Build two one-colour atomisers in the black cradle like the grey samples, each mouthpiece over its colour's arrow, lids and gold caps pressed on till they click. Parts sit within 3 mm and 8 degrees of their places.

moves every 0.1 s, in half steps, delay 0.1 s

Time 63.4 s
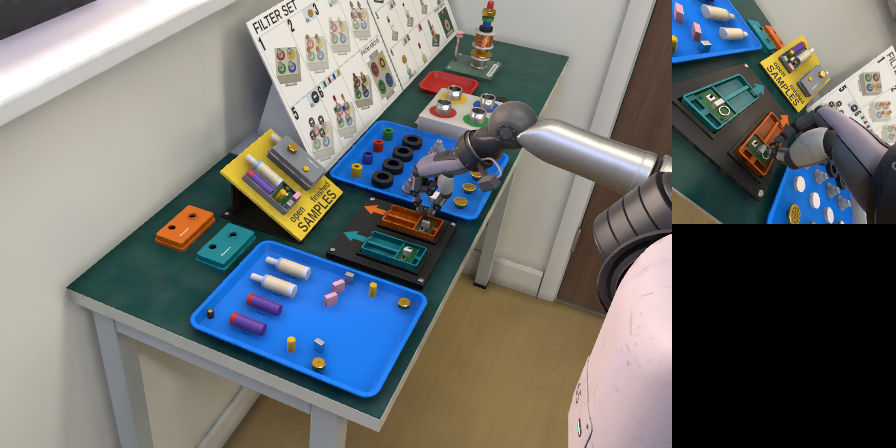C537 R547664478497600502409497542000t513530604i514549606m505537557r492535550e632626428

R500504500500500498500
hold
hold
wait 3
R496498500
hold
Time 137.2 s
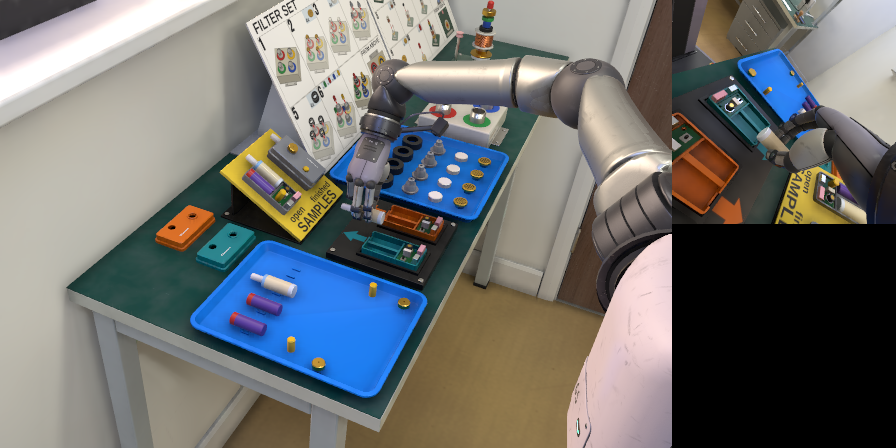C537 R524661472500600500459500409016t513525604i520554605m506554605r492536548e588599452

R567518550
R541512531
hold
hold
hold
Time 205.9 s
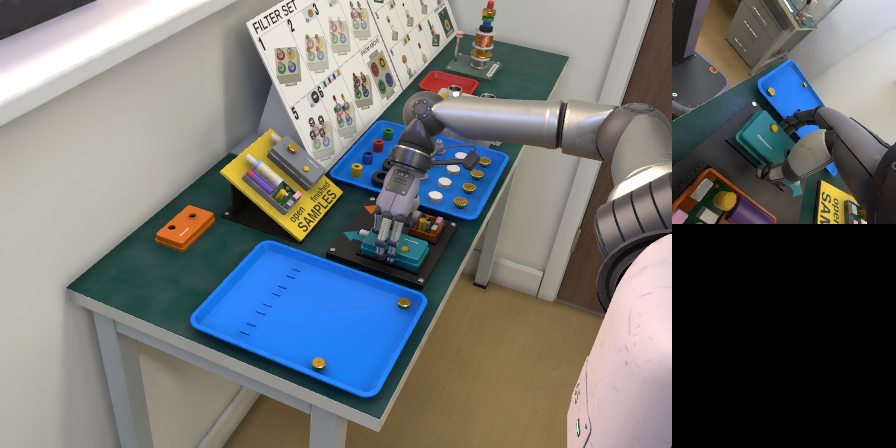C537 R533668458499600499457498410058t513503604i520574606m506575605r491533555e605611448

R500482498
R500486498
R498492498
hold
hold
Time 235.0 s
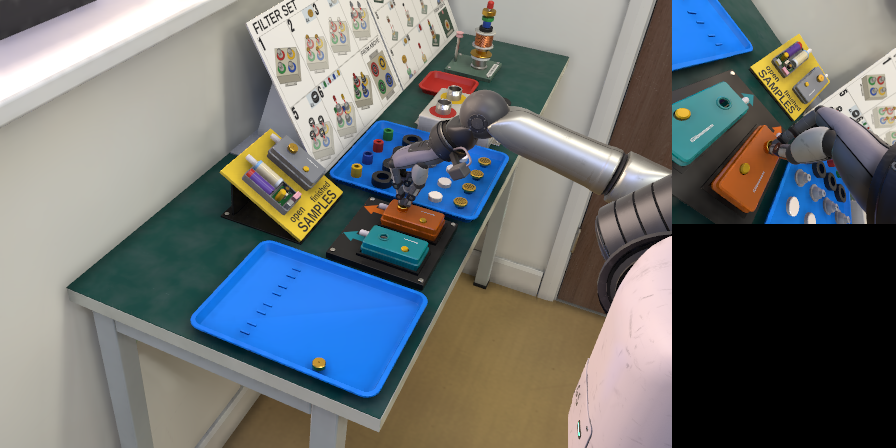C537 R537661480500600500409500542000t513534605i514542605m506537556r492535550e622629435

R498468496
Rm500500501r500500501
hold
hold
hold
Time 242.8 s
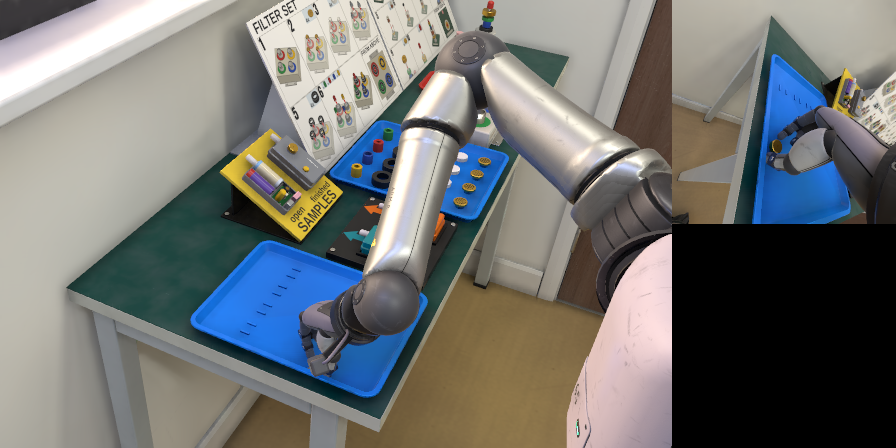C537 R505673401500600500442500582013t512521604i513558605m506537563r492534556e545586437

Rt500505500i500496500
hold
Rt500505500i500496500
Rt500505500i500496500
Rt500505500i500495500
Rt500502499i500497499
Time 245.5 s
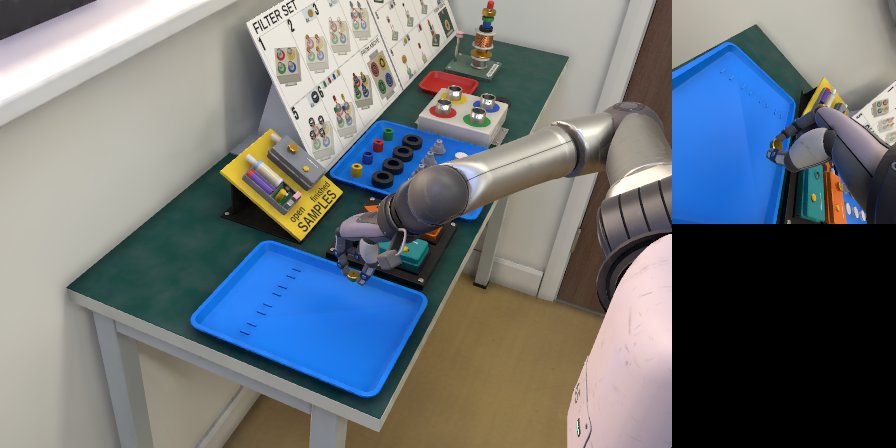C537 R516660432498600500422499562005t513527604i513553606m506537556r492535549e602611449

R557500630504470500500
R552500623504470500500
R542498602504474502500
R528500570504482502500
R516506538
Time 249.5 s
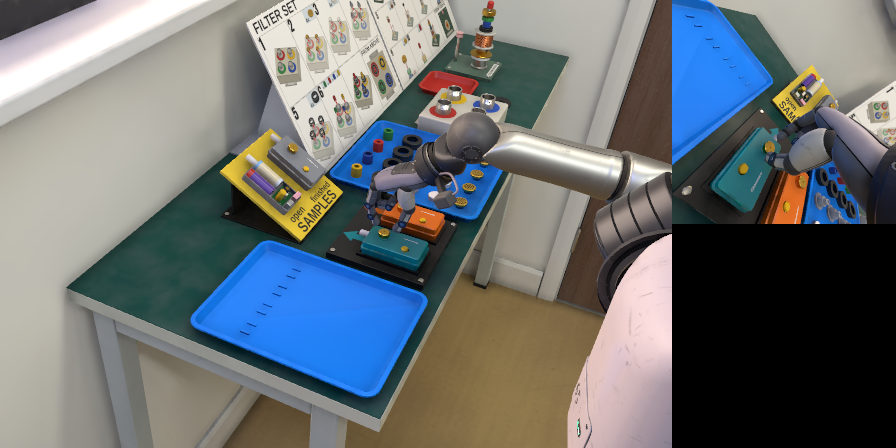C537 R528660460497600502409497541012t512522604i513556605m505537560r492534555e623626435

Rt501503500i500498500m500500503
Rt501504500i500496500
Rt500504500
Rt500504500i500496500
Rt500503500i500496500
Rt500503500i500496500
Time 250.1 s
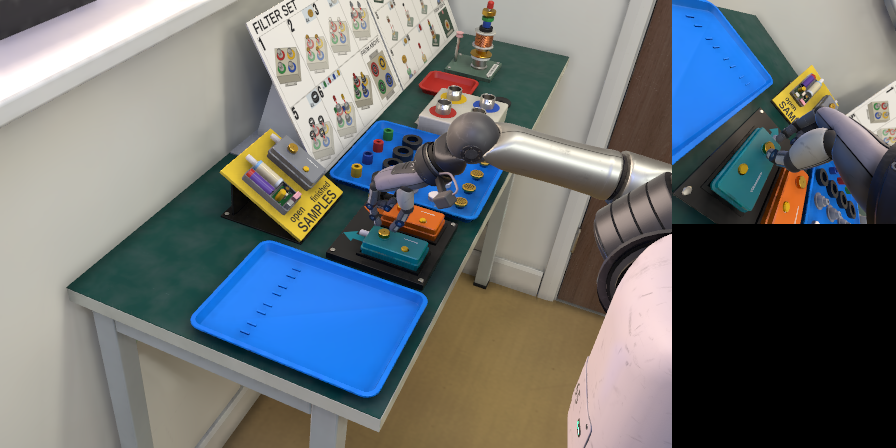C537 R528660460497600502409497541005t513527604i513552605m505537562r492534555e623626435

Rt500503500i501496500
Rt500504500i501496500
Ri501496500
Rt500504500i500496500
Rt500504500i500496500
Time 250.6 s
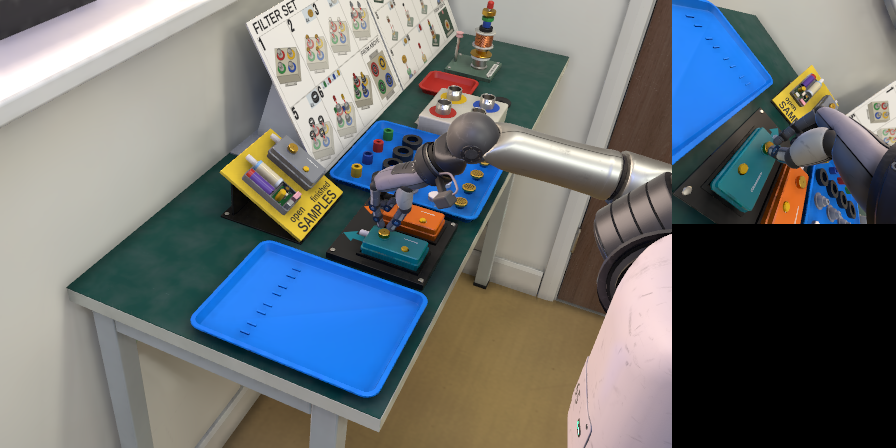C537 R528660460497600502409497541000t513532604i514545605m505537562r492534555e623626435

Rt500504500
hold
R498504500498500498500t500505499i501494498m500500499r500500499
R498508502497500494500t500506498i501492497m500500497r500500497
R498512502t500505498i501494498
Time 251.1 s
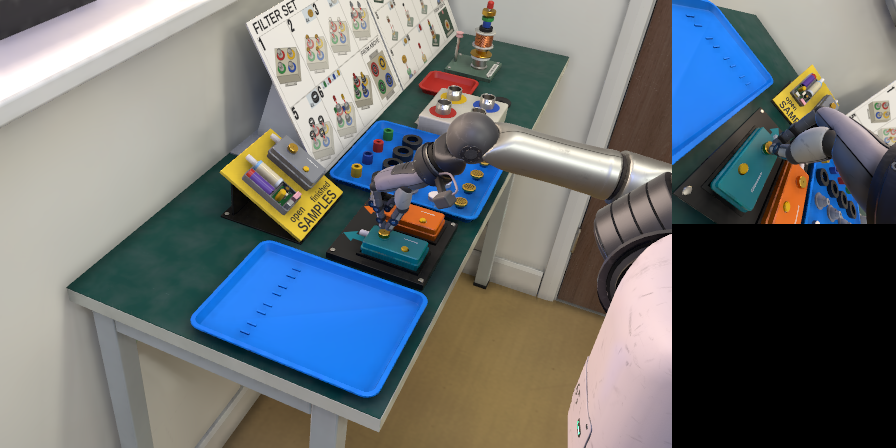C537 R528660460498600501409498541000t513534605i514543606m505537562r492534555e623626436

R498516502m500500497
R498518500m500500498r500500498
R500522498t501506498i501494498m500500498
R500528498i501494498m500500498r500501498
R500534500
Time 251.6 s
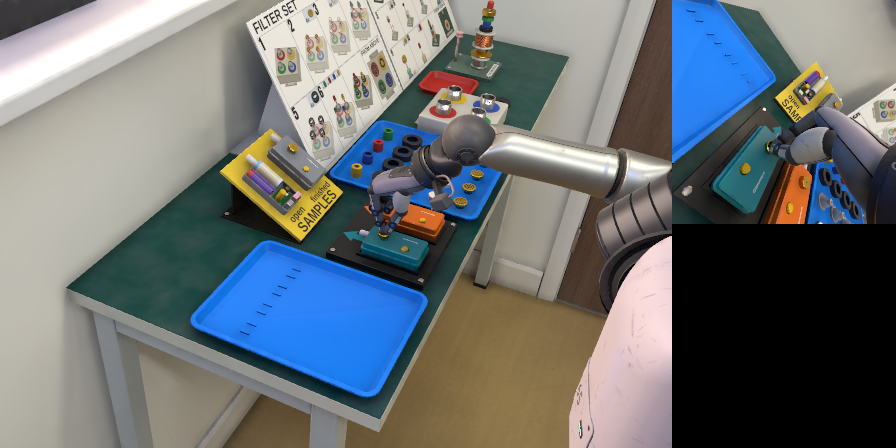C537 R528662461499600501409499541000t512534604i514542605m505537558r492534551e622625437

R500534500
Rm500500499
R500526500
R500514500
R500500500
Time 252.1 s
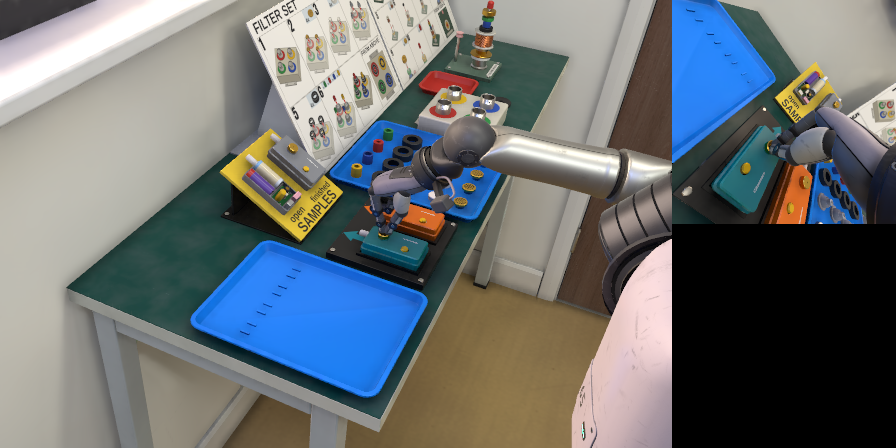C537 R528662461499600501409498541000t512534604i514542605m505537556r492535550e622625437

R500484500
R500470498r500500499
R500460498i501494498
R498468496
hold
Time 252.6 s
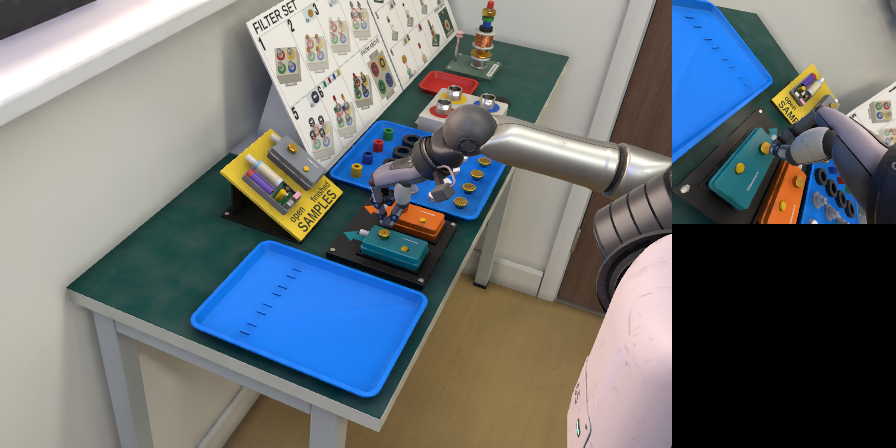C537 R528657461500600500409500542000t513534604i514542605m505537556r492535549e622624437

hold
hold
hold
R509484493t501505499i501496499r500500501e505510493
R522466488t500494500i499508501m500500502r500499503e512514485
R547434477t500480500i499523501m500500505r500499505e525520473
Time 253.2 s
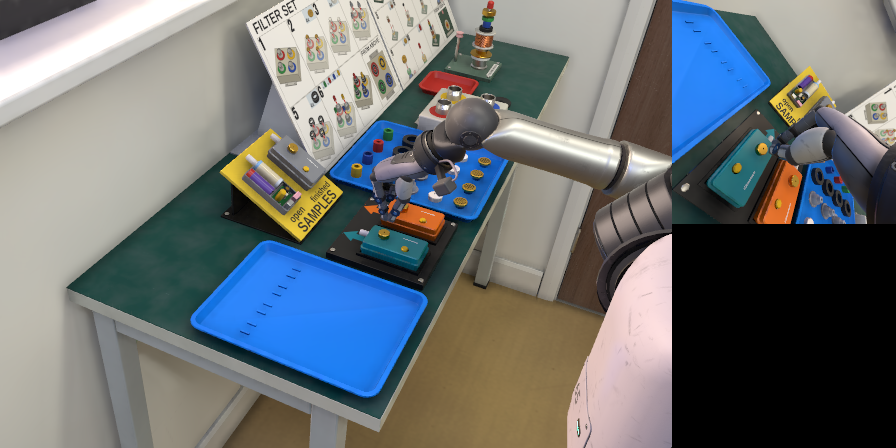C537 R529654460500600500409500542000t513533605i514543605m505537556r492535550e623625436

R569408466t500475500i499524501m500500505r500499505e532520466
R581392459i499522499m500500504e532520466
R584390458i499512498
R569410466
R549434474
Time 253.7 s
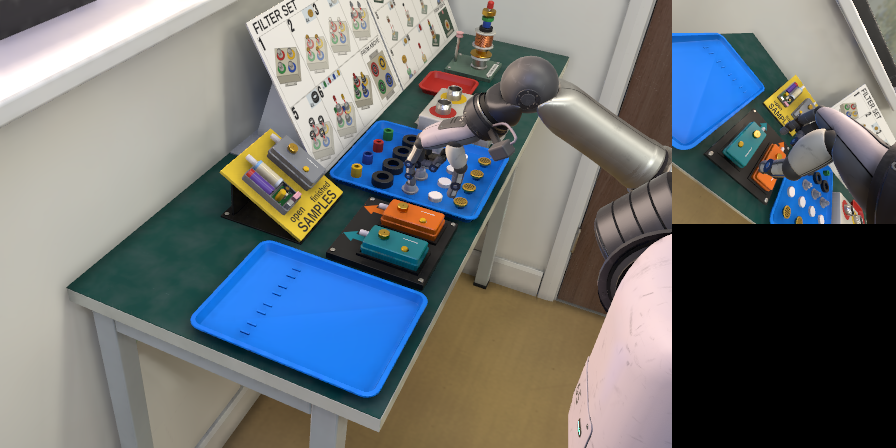C537 R544635454499600501409499542032t513509605i513569606m505537562r492534555e628629431

R526462485
hold
hold
hold
hold
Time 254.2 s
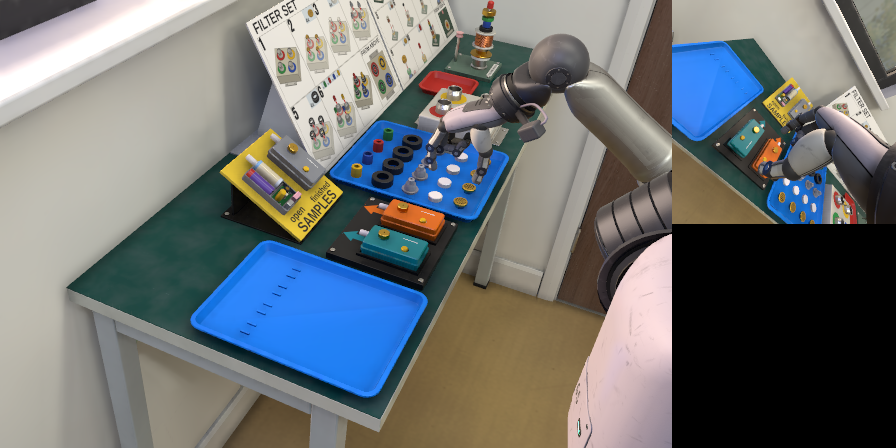C537 R549629451500600500409500541033t513508605i512571605m505537562r492534555e629629430

R500500498
hold
hold
hold
hold
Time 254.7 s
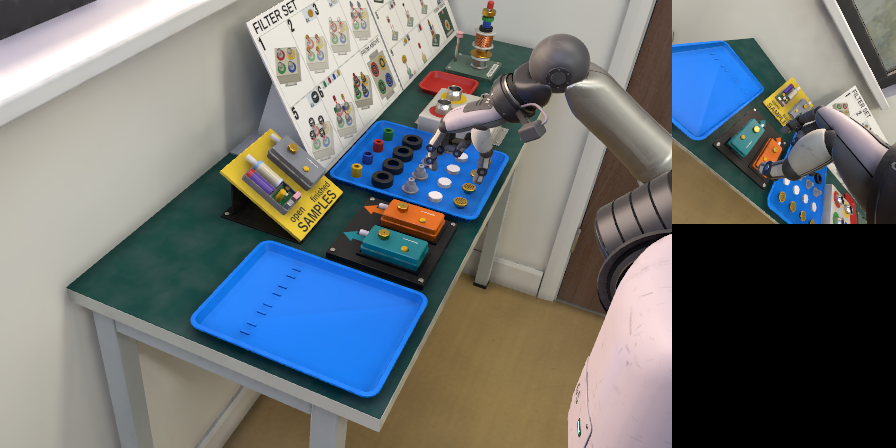C537 R549629451500600500409500541033t513508605i512571605m505537562r492534555e629629430

hold
hold
hold
hold
hold
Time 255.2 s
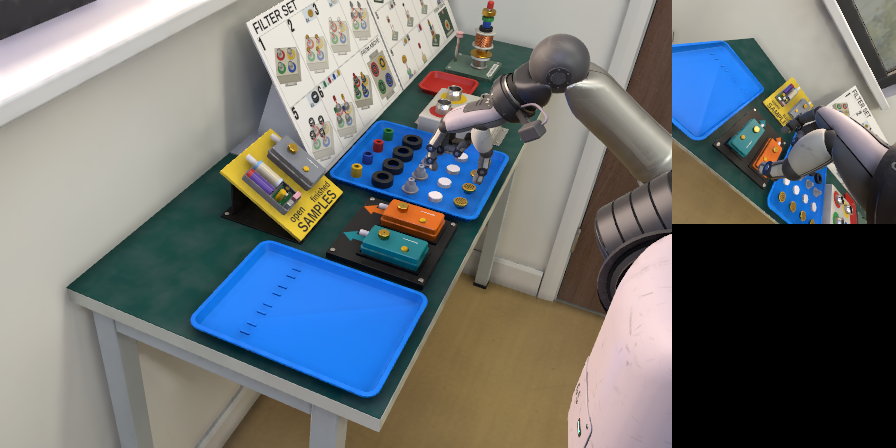C537 R549629451500600500409500541033t513508605i512571605m505537562r492534555e629629430

done
